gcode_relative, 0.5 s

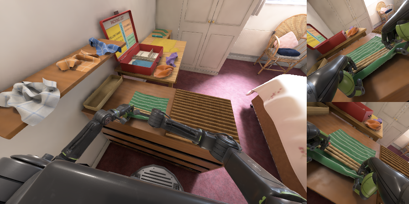R 434 97 715, -2 17 -98, 100 -5 -3, 2, tips 18 34 107, 19 56 108, 6 45 63, -10 43 56, -22 42 51. L 444 246 715, 20 -21 -96, -96 15 -24, 18, tips 17 -23 106, 17 -70 107, 6 -44 74, -10 -40 66, -21 -39 60. Base. Head 12 50. Camera 97 18 1314, 63 13 -77, 21 -98 0

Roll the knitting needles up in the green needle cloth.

T1 G91 G1 X0.0 Y0.0 Z0.0 A0.0 B0.0 C0.0 S0.4
T2 G91 G1 X-1.4 Y-1.6 Z-19.9 A0.7 B4.9 C0.1 S18.0
T2 M100 (index) 0.0 1.7 -0.3
